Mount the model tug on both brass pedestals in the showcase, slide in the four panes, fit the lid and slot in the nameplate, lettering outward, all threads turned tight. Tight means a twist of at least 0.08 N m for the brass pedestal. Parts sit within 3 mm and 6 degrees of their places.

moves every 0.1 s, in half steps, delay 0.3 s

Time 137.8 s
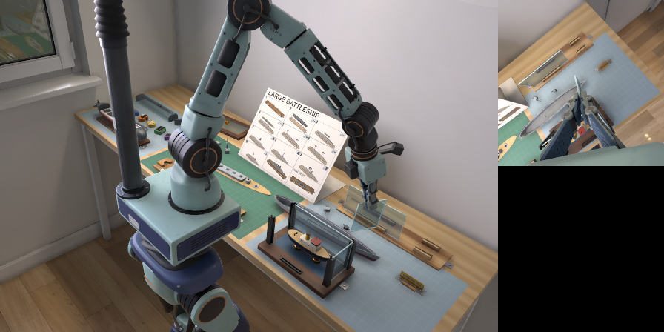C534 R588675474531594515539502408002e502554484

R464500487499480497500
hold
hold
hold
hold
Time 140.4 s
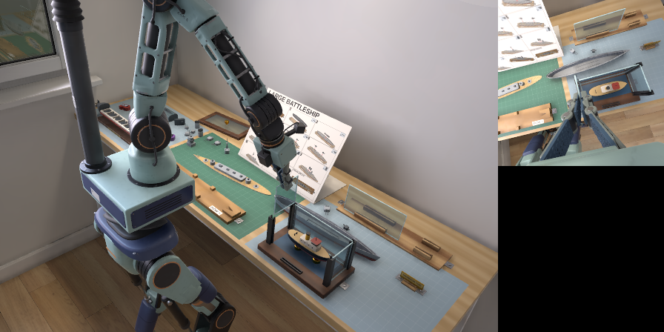C534 R534675495529592527569499427002e456550502

hold
hold
hold
hold
hold
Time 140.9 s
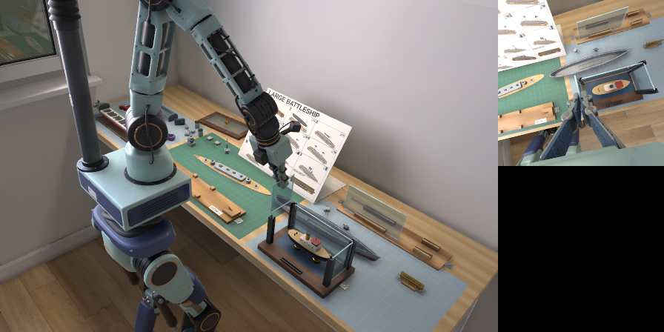C534 R532675497529592527569499427002e454550503

hold
R508512507
R515522510502500501500
R512526507
R504522502
R498514499
hold
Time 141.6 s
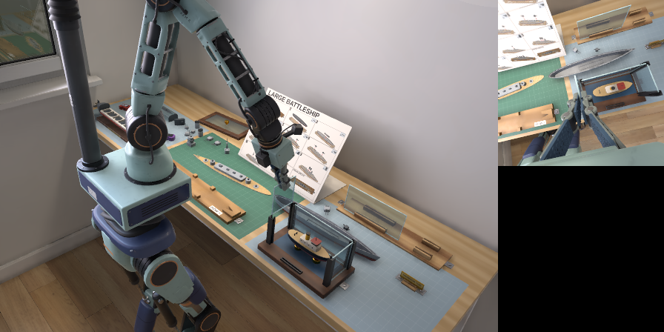C534 R534678498528592527569500428002e457551504

hold
hold
R499526502
R499554502
R500574500
R498578499
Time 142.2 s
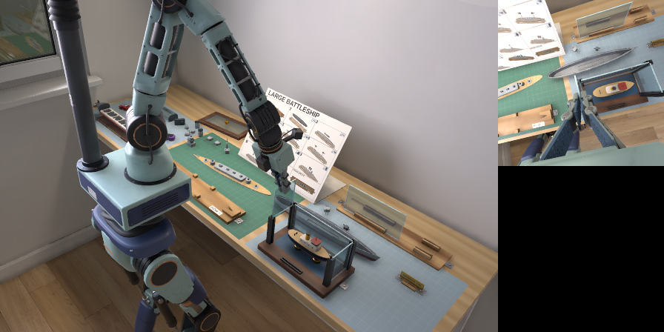C534 R534681498529592527569500427002e461552505

R498572499
R497562501
R497544501
R497526501
R499510502
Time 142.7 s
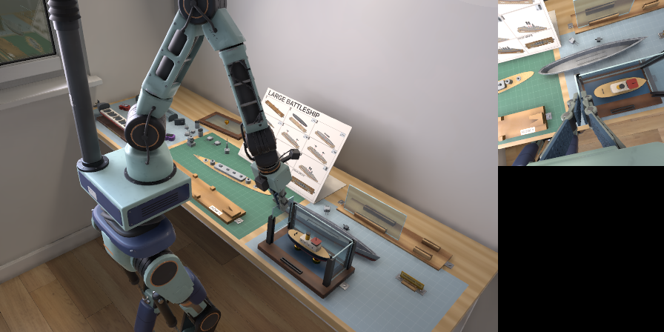C534 R534699498529592527569500428002e478559505

hold
hold
R500500500500500500500
hold
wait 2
R500500500500500500512
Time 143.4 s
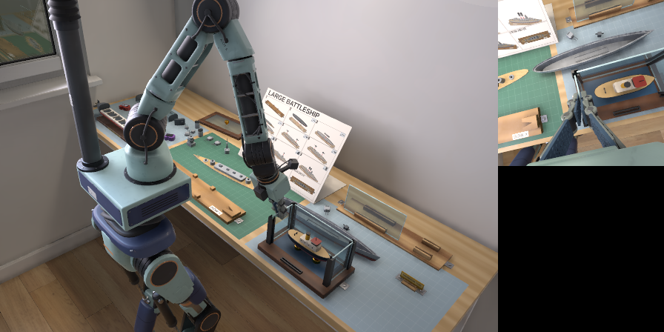C534 R534705498530592527569499427002e484562504

hold
hold
hold
hold
hold
R500478500501500503526
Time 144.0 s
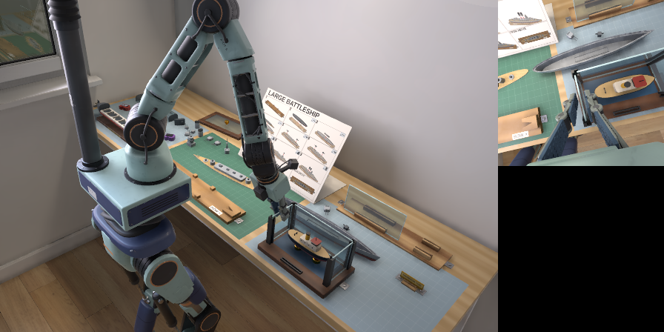C534 R534705498530592527569499427018e484562504

R505454503501502503500
R523442513498514504500
R545444522494530506500
R566456534492544507500
R580472542492552507500
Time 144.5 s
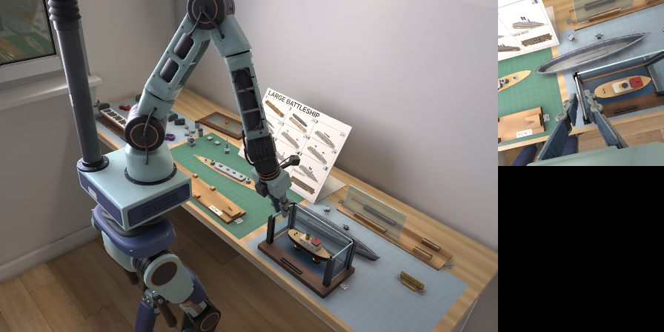C534 R534700498529592527568500427018e480559505

R588484547495556504500
R591494550500558500500
R591498550503560499500
R591500550507558499500
R591502550508556498500e535564590
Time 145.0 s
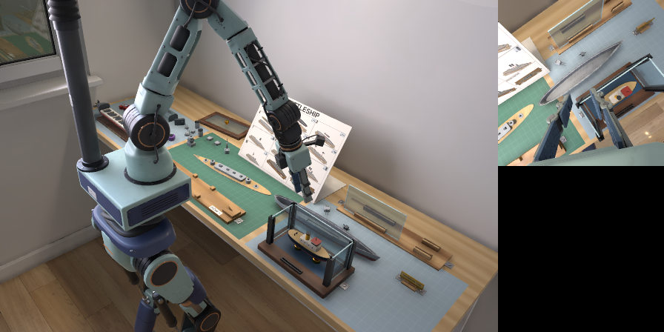C534 R549690506530595513540499408044e475559520

R590502548508556498500e533574589
R591502550505558498500
R590502548501558498500
R590500548493558496500
R589500549489558496500
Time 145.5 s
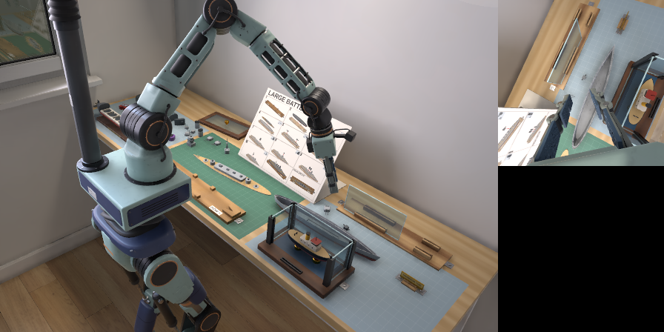C534 R577689521532595498482504402044e485575545

R578502545489552494500
R564502533493540492500
R536500518497522494500
R512498507500508496500
hold
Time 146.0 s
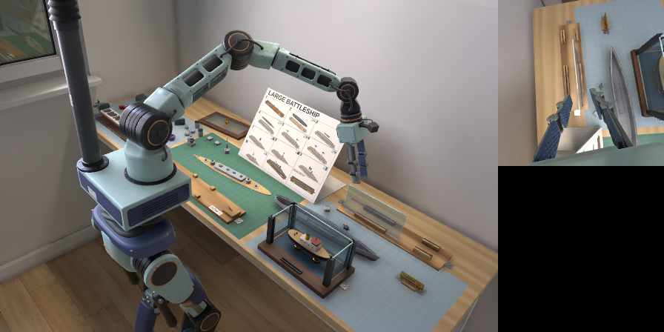C534 R600690533526594476435499424044e497606562

hold
hold
hold
hold
hold
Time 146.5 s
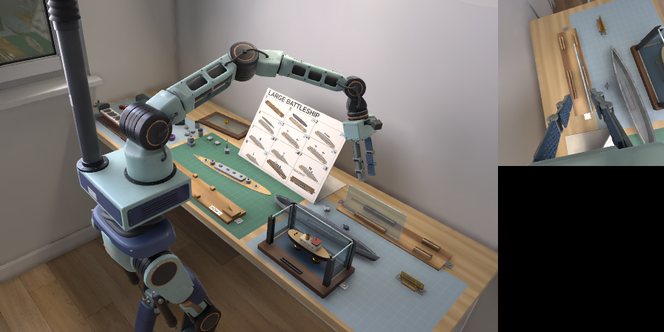C534 R605690536526592472427500431044e500611561

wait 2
R510512482497500501474
R519524465496500503500
R527534451495500504500
R529536447495500504500
R528536454
R525534463
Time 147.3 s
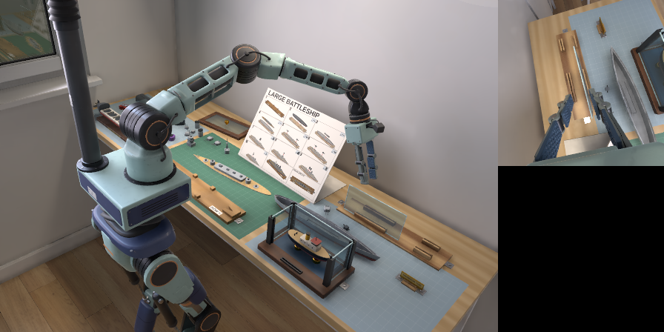C534 R606691533526592471428499431039e503614559

R521532475500500500500
R518534480e519534483
R517532482
R516528484
R510516490
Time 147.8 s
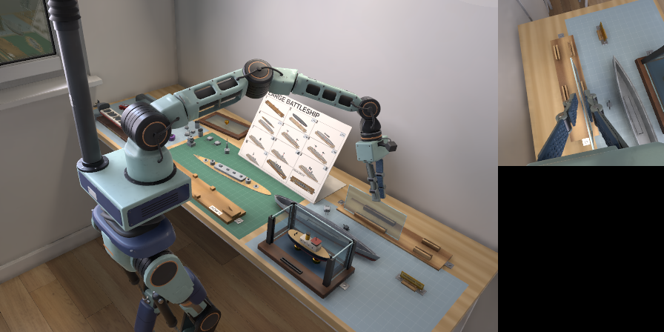C534 R614702521523592469428495431018e512622550

hold
hold
hold
R501500503500500500482
hold
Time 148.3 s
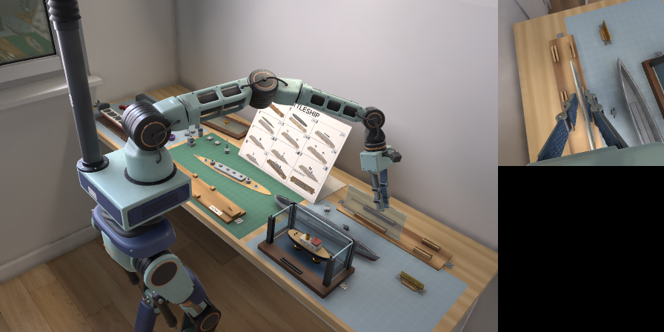C534 R617707517523592469428495431018e515627547

R500500500
hold
hold
hold
hold
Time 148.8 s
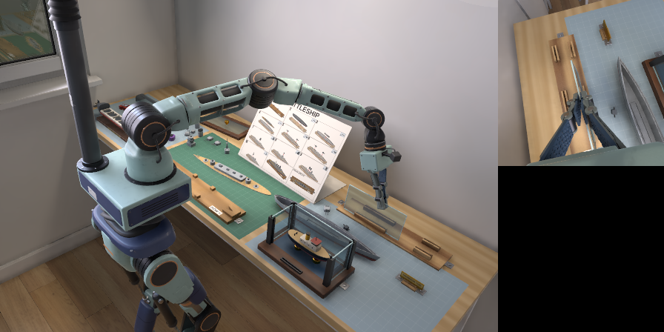C534 R617707518523592469428495431003e515627547

hold
R500482500
R502462501
R502440501
R502430501
R496422498
R487418491
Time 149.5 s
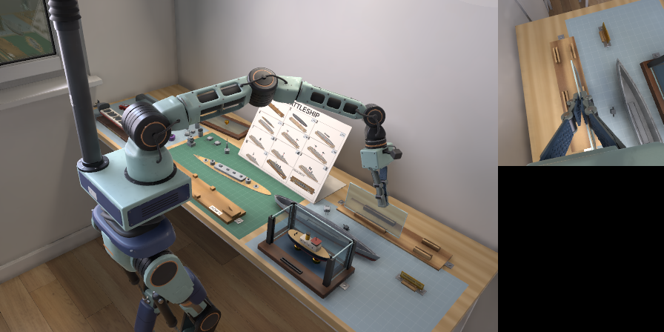C534 R617704518523592469428495431002e514625547

R464424473
R442436456e449430534
R428450444501500498500
R423460441
R420476438
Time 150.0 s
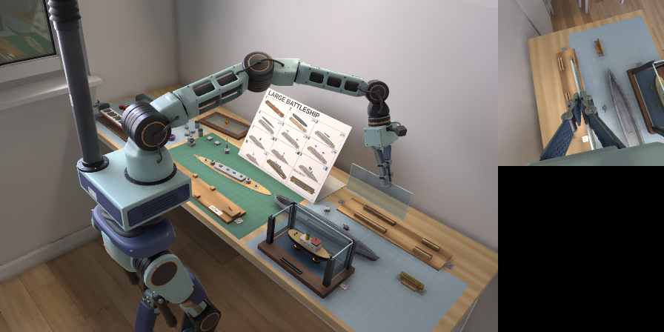C534 R614683515523592469428495431002e510612548

R418486437
R418494437500502500500e456450505
R417498436e459452500
R417498436500500500500e462452490
R418498437
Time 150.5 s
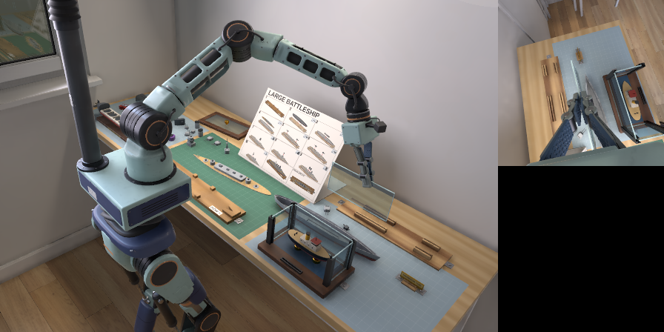C534 R593674499525592470428497431002e496592553

R418498437
R418498437500502500500
R418498437
R420498438500500500500
R431500448e474462465
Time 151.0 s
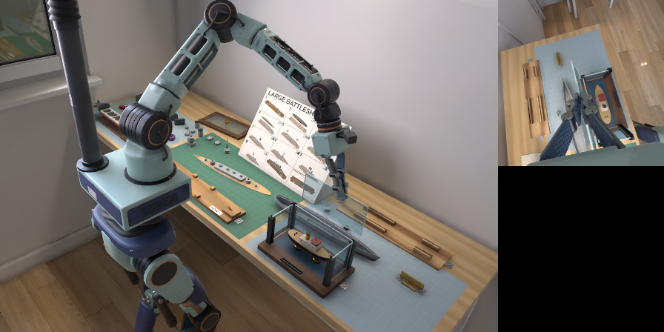C534 R572674484526592471428499431002e484578550

R445500458500500500500e481474473
R471498477
hold
hold
R502500501
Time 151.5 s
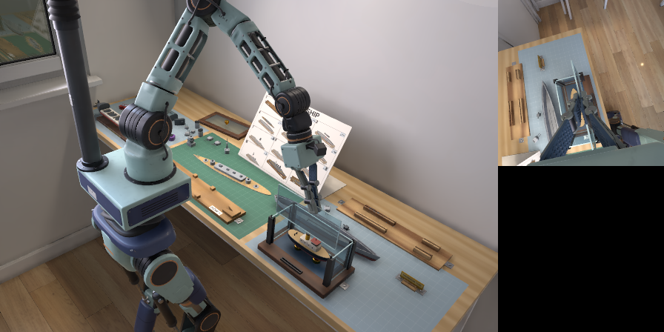C534 R550674467528592471428500431002e476566540

hold
hold
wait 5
R500514500504502500500
R499526502
R500530500
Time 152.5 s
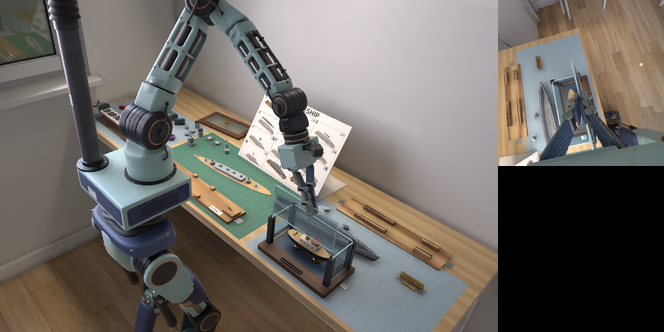C534 R549674467527592471428500431002e475566540

R499526502
R497514501
R498504499502500501500
hold
hold
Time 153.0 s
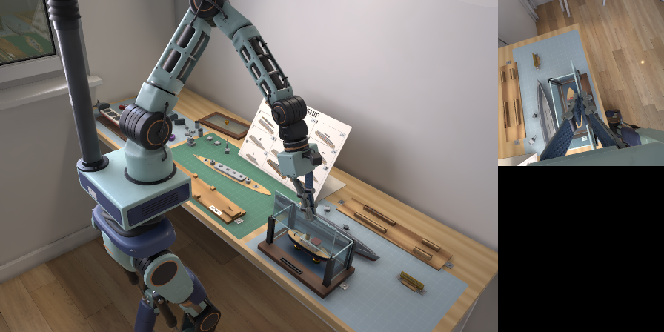C534 R549680467527592472427501432002e478566538

R499526502
R499554502
R500574500
R500576500
R500570500e541516468
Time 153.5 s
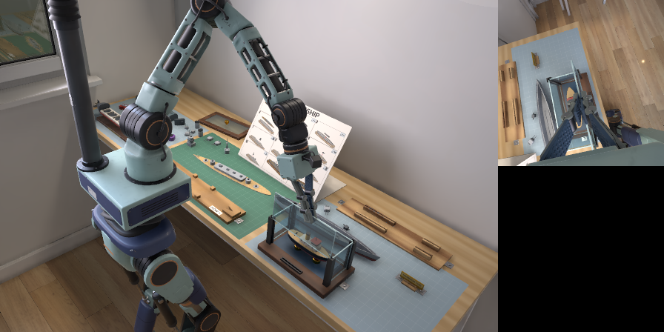C534 R549682467527593473427501432002e480567536

R497560501e535514467
R497542501e523508471
R499522502
R500510500
hold
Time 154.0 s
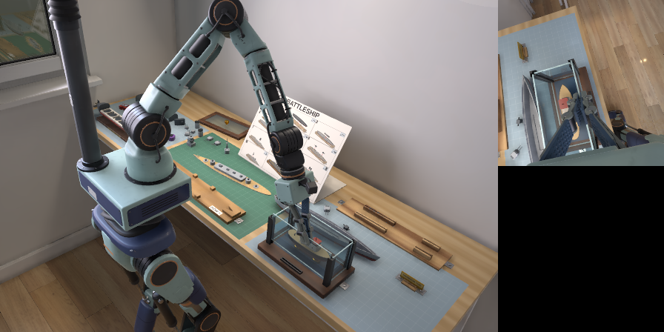C534 R549702467527592472427501432002e491571529

hold
R500500500500500500500
hold
hold
hold
R500500500500500500512
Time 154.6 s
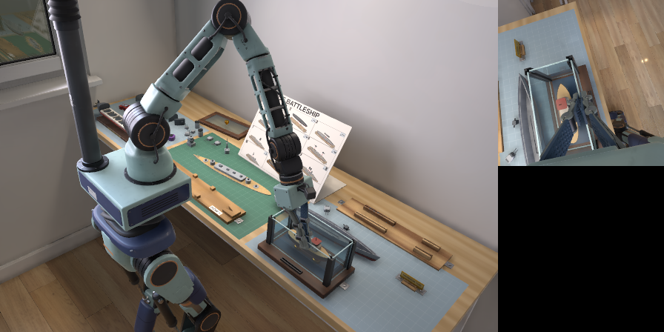C534 R549705467527592472427501431002e493572526

hold
hold
hold
hold
hold
R500474500502500501518
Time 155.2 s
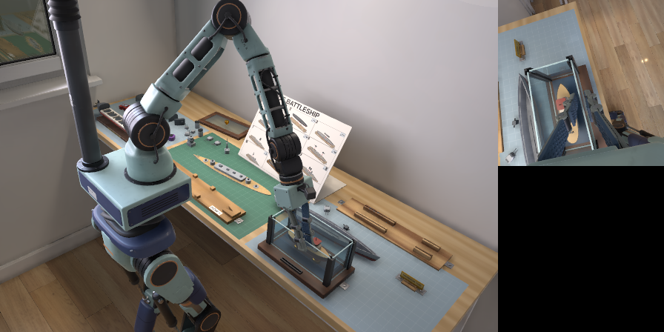C534 R549705467527592472427501431018e493572526

R499450506502498501500
R490444535502492501500
R478452565501486503500
R472466587503480504500
R469480602504478505500
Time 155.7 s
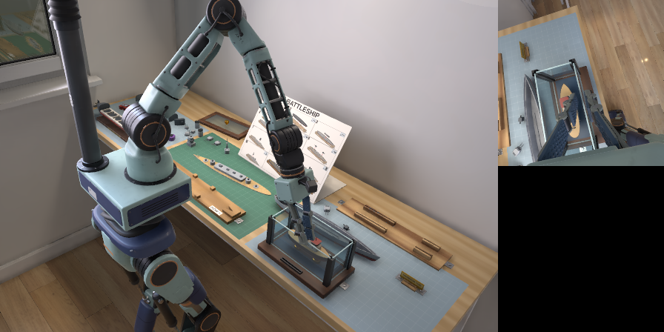C534 R549698468527593474428502430018e489570529

R469490606507476504500
R468494608510476503500
R466496607512476502500
R467496605512474502500e450478491
R468498608513474505500e458482488
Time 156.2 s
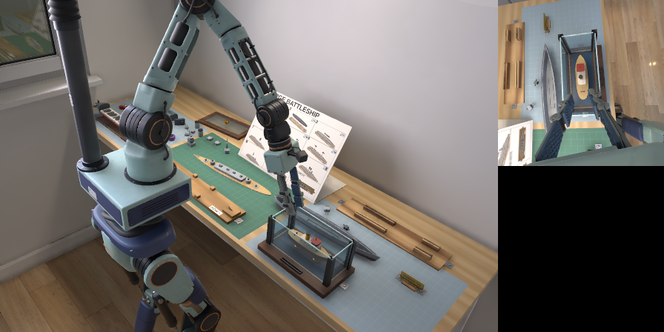C534 R541691494529594484443503418036e471562537

R468500608514474503500e467484482
R466500607514474503500e470484479
R465500609514474503500e477486480
R468500608511476501500
R469498606508476498500
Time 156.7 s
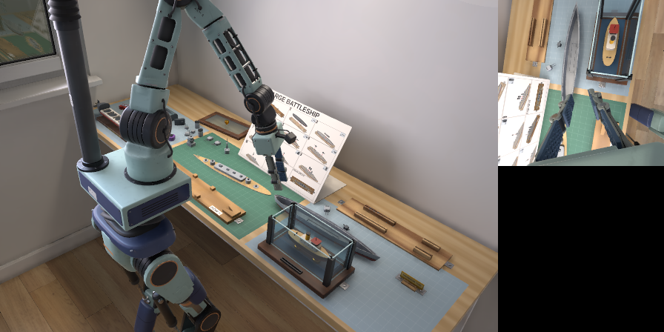C534 R532691523529596501464512407036e457557535

R466498607508476498500
R466498607508476498500
R466498607506476497500
R467498605506476497500
R466498607506476497500
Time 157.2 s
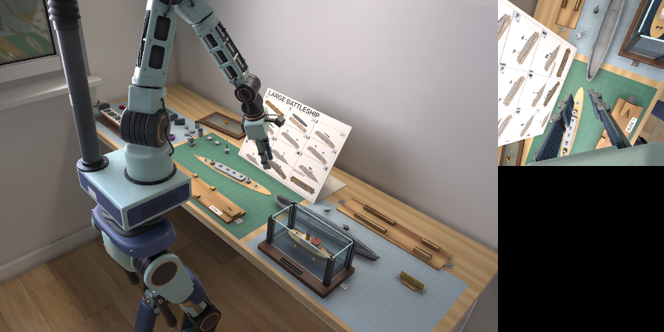C534 R523690553527595515486520403036e451555533

R466498607506476497500e488510525
R466500607505476498500e487512532
R465498609505476498500e488514534
R466498607504476497500e487516536
R466498607504476497500e487520536
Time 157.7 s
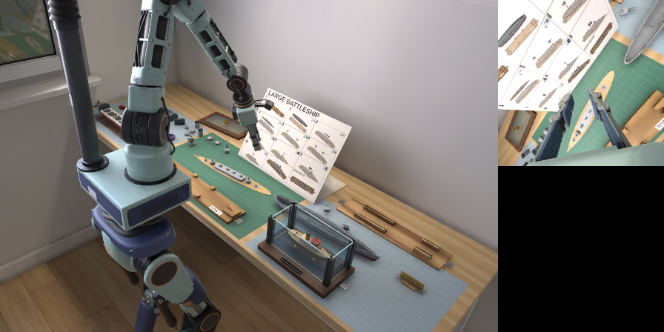C534 R515690579526593525507524403036e447556539

R467500605504476497500
R467498605504476497500
R466498607500478496500
R466500607497478494500
R466500607495478493500
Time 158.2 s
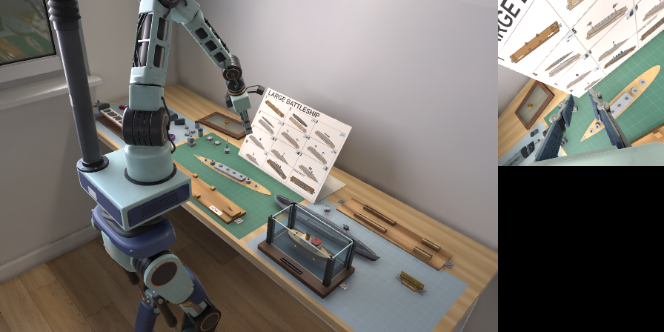C534 R505690611521592533531526408036e443562550

R468502603494480490500
R467504605492480489500
R465510604492478489500
R468516603493480487500e465570556
R469524602496480486500e470576554
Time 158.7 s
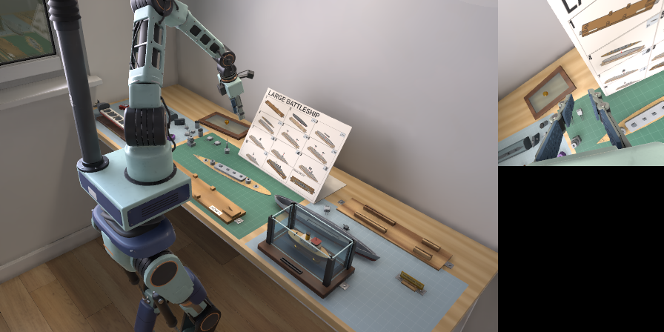C534 R496690640521592532550518415036e434573565

R467532601498478487500e482576549
R471540598498478487500
R473552595500478488500
R474560584501480489500
R484562562504484493500
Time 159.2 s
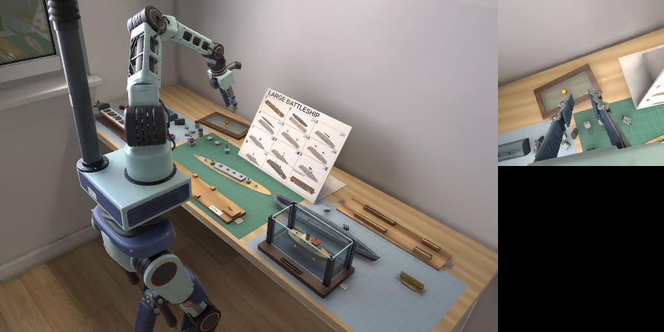C534 R489695666525592530566507425036e426593580

R489558540505488496500
R497534519
R499510506
hold
hold
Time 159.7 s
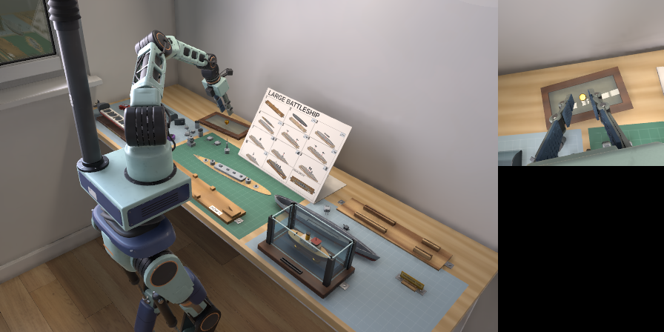C534 R483711685527590533577500437036e427614589

R503500499
hold
hold
R503498499
hold
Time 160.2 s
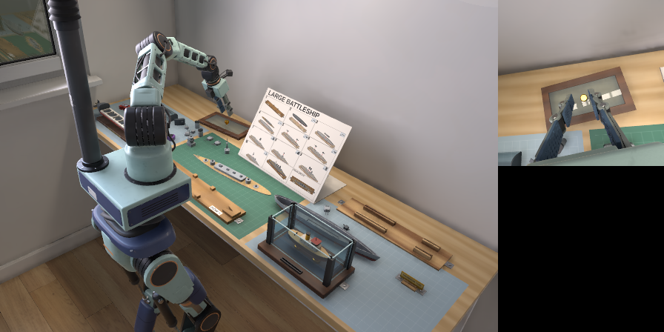C534 R483712686527590535578501437036e427614590

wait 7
R497502501
hold
hold
hold
hold
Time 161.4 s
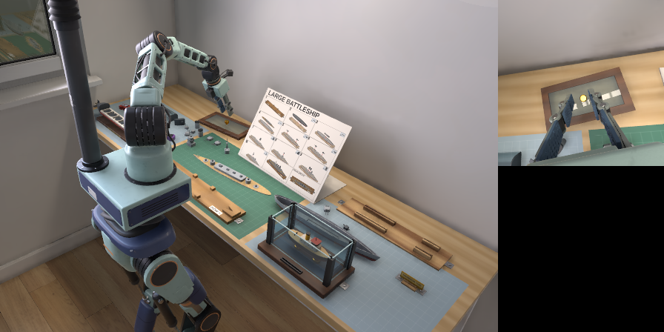C534 R483712686527590535578501437036e428614590

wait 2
R501526498
R502550496498498499500
R502558496
R500546500
R498526499
hold
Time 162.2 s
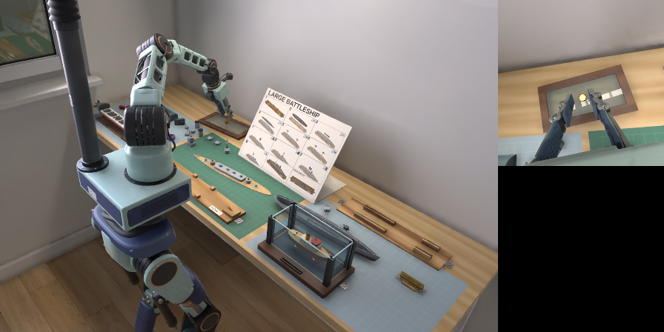C534 R483717685527590534578500437036e428617590

hold
hold
R502500501500500500475
hold
hold
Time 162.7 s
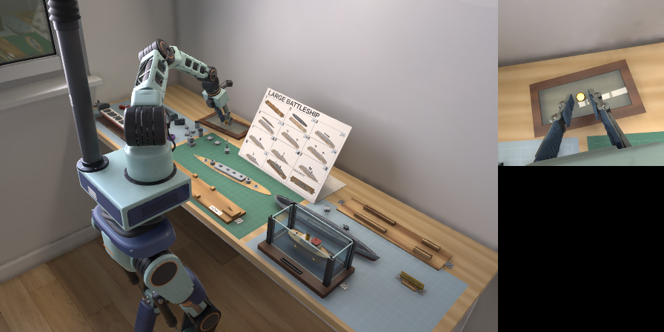C534 R483724685527590534578500438036e429621591

hold
hold
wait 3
R500480500
R500460500
R499436502
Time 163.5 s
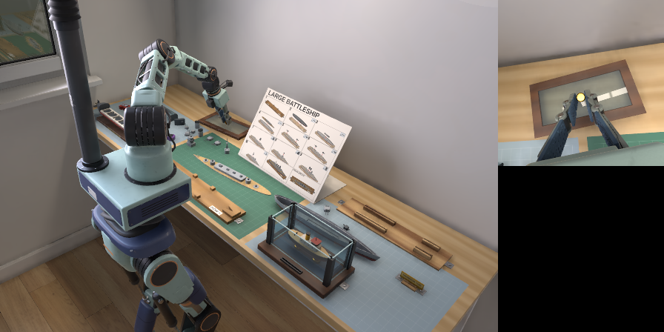C534 R483724686527590534578500438019e429621591

R496426498
R488418489e478446481
R476418473e464434473
R464428450500502500500e452424462
R454442431
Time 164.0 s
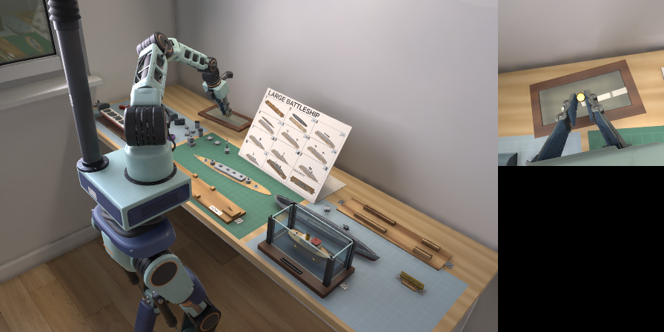C534 R483712685527590534578500438019e428614589

R455452416498504499500
R464458407
R477464401
R487470395
R500482393498502499500
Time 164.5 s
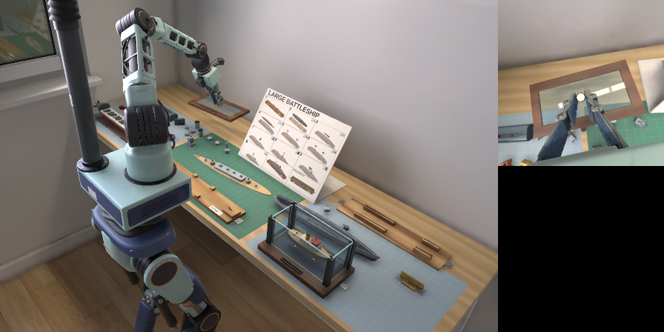C534 R473694671528590535578500437019e415592578

R512490392498504499500
R520494394
R527498394497502501500
R534500398
R539500396497504501500
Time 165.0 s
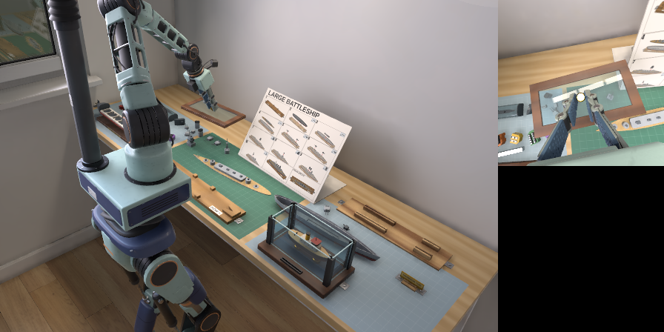C534 R470688645528590534577500436019e412573559

R543498398
R545498402500502500500
R552500405500502500500
R561500410498504499500
R573500426e558486470
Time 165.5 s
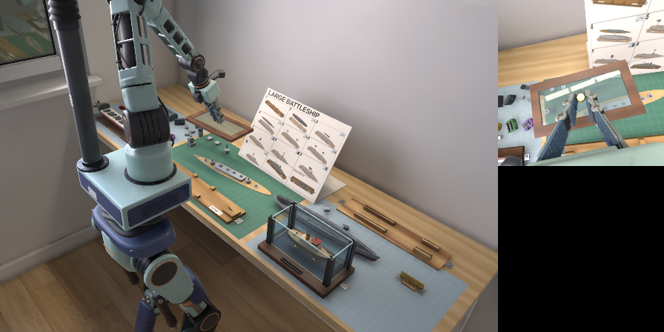C534 R478687617529590533575500434019e423559544

R585502442e563492480
R590502445499504502500e565496481
R586500440e559498476
R582500431498502499500e552498472
R578500424e549500470
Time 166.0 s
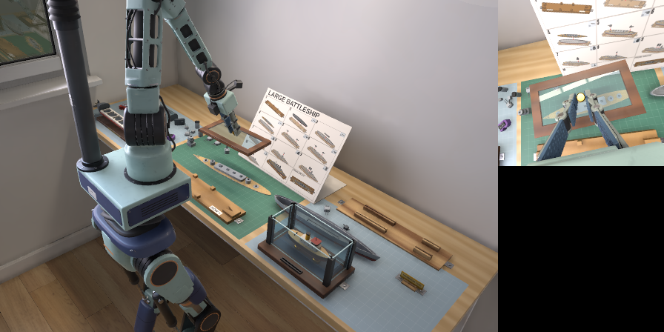C534 R497687592529590533574500433019e440553533

R575500418498502499500e543500467
R569500412e535500469
R561500410501502498500e529500473
R555500405e525500475
R546502400498502499500e523502471
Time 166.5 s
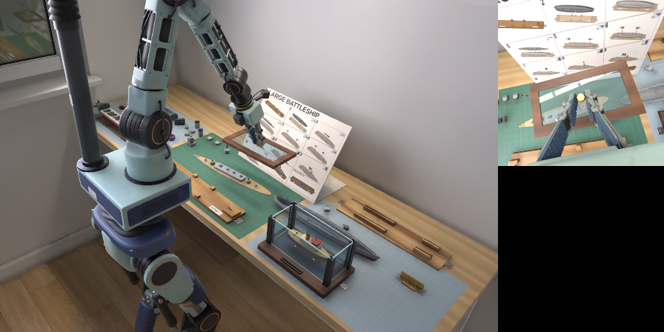C534 R518687573530590532573500431019e454553524

R539502396
R532500397498502499500
R524500394498504499500
R514500391
R508500390
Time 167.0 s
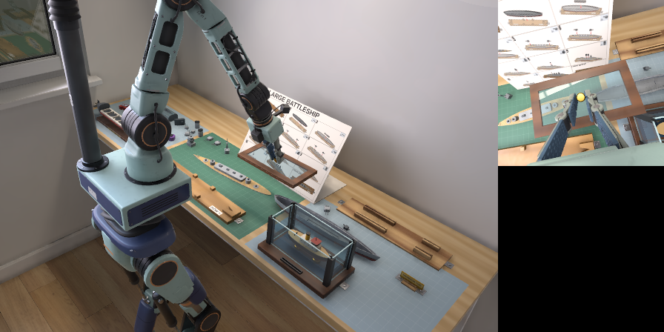C534 R532687547531590532572500431019e461553516

R505500391499502502500
R508500395499504502500
R519500396
R531500398498502499500
R533500411498502499500
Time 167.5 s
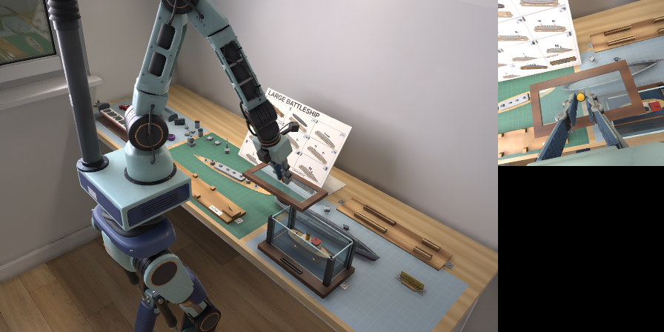C534 R536687518531590531571500429019e464553509

R528500429
R515500456498502499500
R505500482
hold
hold
